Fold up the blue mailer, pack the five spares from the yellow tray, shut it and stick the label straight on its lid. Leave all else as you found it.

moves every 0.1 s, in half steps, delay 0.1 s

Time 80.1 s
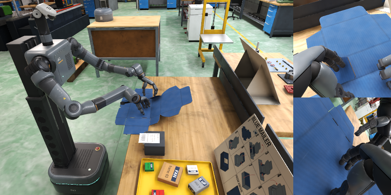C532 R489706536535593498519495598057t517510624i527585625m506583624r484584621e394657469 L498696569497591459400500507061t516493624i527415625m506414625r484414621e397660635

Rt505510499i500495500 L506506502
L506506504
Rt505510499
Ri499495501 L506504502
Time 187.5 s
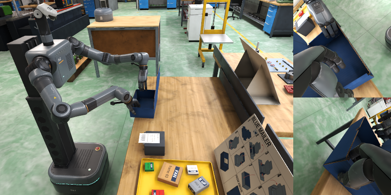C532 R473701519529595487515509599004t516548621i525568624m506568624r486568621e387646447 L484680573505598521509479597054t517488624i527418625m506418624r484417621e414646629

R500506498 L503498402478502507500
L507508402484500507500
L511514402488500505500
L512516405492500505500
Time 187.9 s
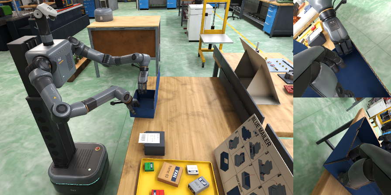C532 R473701519529595488514508599004t516548621i525568624m506568624r486567620e387646447 L485680552500600507511493599055t517489624i527418625m506417625r484417621e418646617

L512516409494500504500
L512514417494500504500
L510512437494500502500
Rt503521490i500487496 L507508456
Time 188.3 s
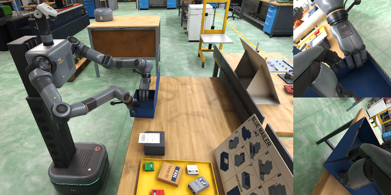C532 R473701519529595488514508599004t516548621i525568624m506568624r486567620e387646447 L487683533496600502511499599055t517489624i527418625m506417625r484417621e421641603

L503506478498500500500
hold
hold
hold
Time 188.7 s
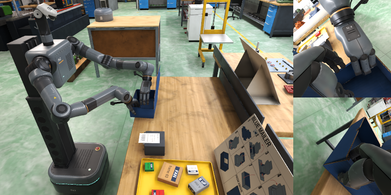C532 R473701519529595488514508599004t516548621i525568624m506568624r486567620e387646447 L488684529496600501511500599055t517489624i527418625m506417625r484417621e422641600

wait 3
L502502500
hold
L502500498
Rt504520490i500487496r500494498
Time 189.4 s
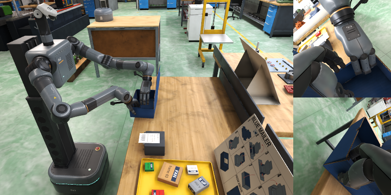C532 R473701519529595488514508599004t516548621i525568624m506568624r486567620e387646447 L488684529496600501511500599055t517489624i527418625m506417625r484417621e422640600

hold
L500504500
L500508498500502500500
L500510494
L501510492500504500500
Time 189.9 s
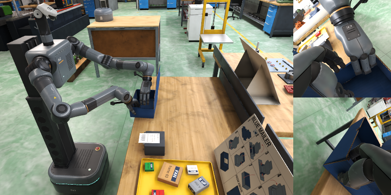C532 R473701519529595488514508599004t516548621i525568624m506568624r486567620e387646447 L488685529496600501512500599055t517489624i527418625m506417625r484417621e422640599

L500510496
Ri500486496 L500512498
L500512498
L500514500
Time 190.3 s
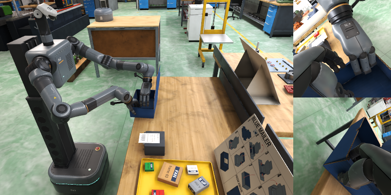C532 R473701519529595488514508599004t516547621i525568624m506568624r486567620e387646447 L488687528496600501513500599055t517489624i527418625m506417625r484417621e422640598

L502514500
Ri500487496 L502512500
L500508500
Ri500487496m500490496 L500508500m500499500
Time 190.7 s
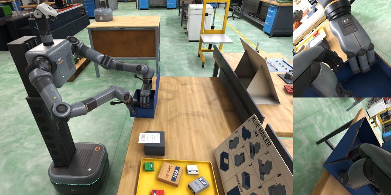C532 R473701519529595488514508599004t516547621i525568624m506568624r486567620e387646447 L488689528497600500514500599054t517489624i527418625m506418624r484417621e421641598

R502500500500500500500i500486496 L502500500i500499500
Ri500486496r500494498 Lm500498501
Ri500486496
Ri500486496 Lm500499500
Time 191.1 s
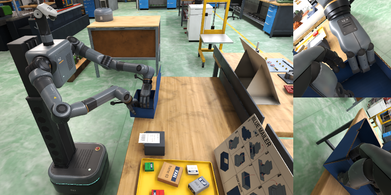C532 R473701519529595488514508599004t517547621i525568624m506567624r486566620e388646447 L488689528496600500513500599055t517489624i527417625m506417625r484417621e422640598

Rt503520490i500486496
Ri500486496
Rt502517493i501489497m500491497r500495498
Rt502515493i501490497m500492497r500495498 L498494498
Rt503518492i501488497m500491497r500495498 L498490498
Rt503522489i500486496m500490496r500495498 L500488498500502500500
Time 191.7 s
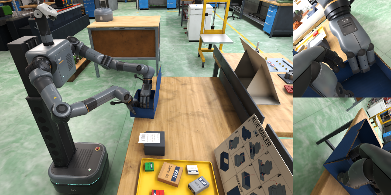C532 R473701519529595488514508599004t517547622i525568624m506567624r486566620e388646447 L488688528496600501513500599056t517489624i527417625m506417624r484417621e422640598

Ri500486496r500495498 L500488498
Ri500486496r500495498 L500490496
Ri500486495r500495498 L500498494500502500500
R500502500i500486495r500495498 L499504492500504500500
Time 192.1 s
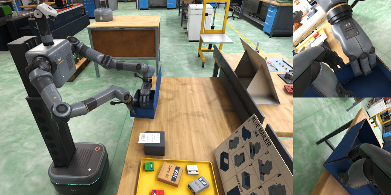C532 R473701519529595488514509599004t516548622i525568624m506568624r486566619e388646447 L488686527496600501514500599056t517489624i527417625m506417624r484417621e422639597

Ri500486496r500495498 L499506492500504500500
Ri500486496r500495498 L500508496
Rt502518492i501488497m500490497r500495498 L500512500
Rt502514494i501490498m499492497r500496499 L500512500
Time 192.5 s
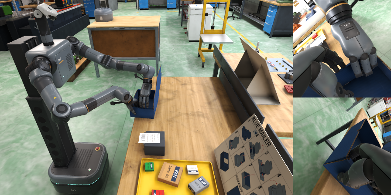C532 R473701519529595488514508599004t516548622i525568624m506567624r486566619e387646447 L488687526496600501517500599056t517489624i527417625m506417624r484417621e422639596

Rt503519491i500487497m500490497 L500514500
R500500500i500488496 L500498500m500499501
Rt502516493i501489497m499491497r500496498
Ri501489497r500496498 Lm500499501
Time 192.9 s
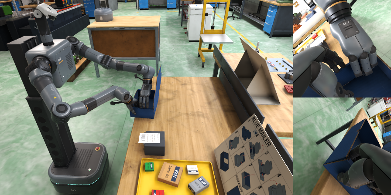C532 R473701519529595488514508599004t516547622i525568624m506567624r486566619e387646447 L488687526497600500517500599056t517489624i527417625m506417624r484417621e422639596

Ri501490497r500496499
Rt502517493i501489497r500497499
Ri501489497r500497499 L500502500
Rt502512495i501493498m499494497r500498500 L500504500
Rt501506497i501497499m499496498r499500500 L500512500
Rt501504499i501498500m499497499r500501501 L500518502
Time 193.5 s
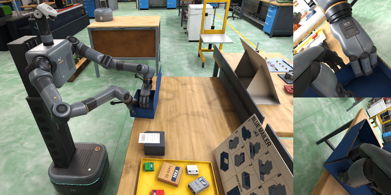C532 R473701519529595488514509599005t516547622i526569624m506568624r486567620e387646447 L488688526497600500517500599055t517489624i527417625m506418625r484417621e422639595

Rt501502499i501499500 L500524502
Rt501501500i501499500m500498500r500501501 L500530502m500497501
Rt501501500i501500500 L500536502
Rt501501500 L500540504
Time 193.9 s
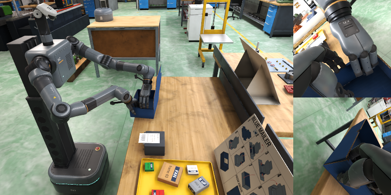C532 R472701519530595487515509599007t516545623i526570624m506568625r486568621e387646447 L488688525497600498517502599054t517489624i527417624m506419624r484417621e422639595

L500544504m500496502
L500546504m500495502
Rt500502499
Rt500503499 Li500501501m500495502
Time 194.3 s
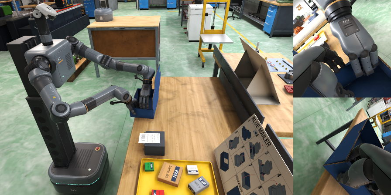C532 R472701519530595487515508599008t517544623i526570624m506567625r486568621e387646447 L488689525497600496517505598055t517489624i527416624m506418624r484417621e422639595

Lm500495502
R506504500 Lm500495502
Rt501503499 Lm500495502
Li500503501m500495502
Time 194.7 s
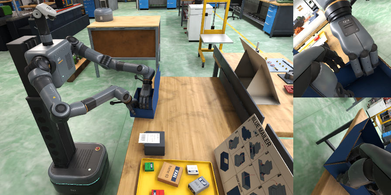C532 R472701519529595488515508599008t516544623i526570624m506567625r486568621e387646447 L488689525497600495517505598056t517489624i527416624m506418624r484417621e422639595

Rt500502499 Lm500495502
Lm500495502
Rt501503499 Li500504501
Li500505501
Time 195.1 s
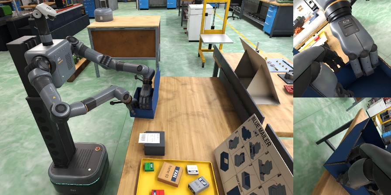C532 R472701519529595488515508599009t516543623i526570624m506567624r486568621e387646447 L488689525497600495517505598057t517489624i527415625m506417624r484417621e422639595

Rt501504499i500499500
Rt502513495i500494499m500497499r500499500 L501534508i499506501
Rt503525489i499488497m500493498r500497499 L501522510
Rt505533481i499483494m500490496r500495499 L501510508i499507501
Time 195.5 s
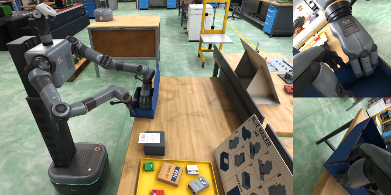C532 R472701519529595488515508599006t517545623i525568624m506566624r486568621e387646447 L488689525496600496517505599057t517489624i527415625m506416625r484417621e422639595

Rt505532482 L500498504i499507500
Rt506530483i499483494m500489496 L496480506
Rr500497499 L493460514i500501499
R507502490t505527486i499485495m500490496 L495454544506502496500i500497499m500501499
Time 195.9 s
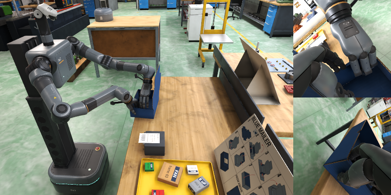C532 R473701519529595488514508599003t516547622i525567624m506567624r486566620e388646447 L487686527496600500516501599055t517489624i526422625m506413626r484417621e422640598

R513502481500498500500 L497462576508502497500i500496500m500504499
R522502467500496500500t506529484i499483495m500489496 L499468598508502497500i500497500m500504499
R531502460500494500500 L501470602508502497500i500498500
R535502450500494500500 L503470604510502497500
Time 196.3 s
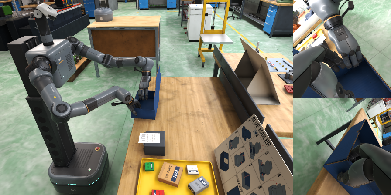C532 R476701515530595489512508599004t516547622i525567624m506567624r486566620e389644447 L487677544500600505518495598055t517489624i527418625m506416625r484417621e421642612

R538502448500494500500 L503472604510502497500
R538502446498494500500 L501472606510502497500
R538500448498492500500 L501470606510502497500
R535500450500494500500 L501470602510502497500
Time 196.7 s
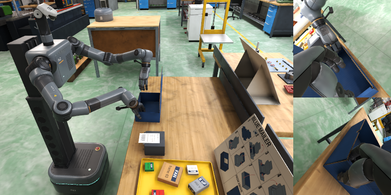C532 R484701504530595490507508599004t516547622i525567624m506567624r486566620e392641447 L487671566503599512518487597056t517489624i527417625m506417625r484417621e418641625

R533502456500494500500 L502474596510502497500
R527500462 L501478580508500497500
R520500471500496500500 L500484560506500498500
R513502483 L500490534
